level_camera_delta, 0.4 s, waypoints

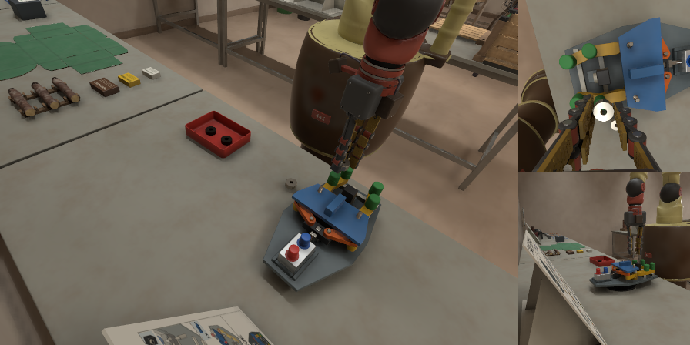R 203 356 414, 0 100 0, -77 0 -64, 28. Base. Camera 504, 6 70 71, 100 -8 0

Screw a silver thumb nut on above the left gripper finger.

R513499441499465500490 B500500500
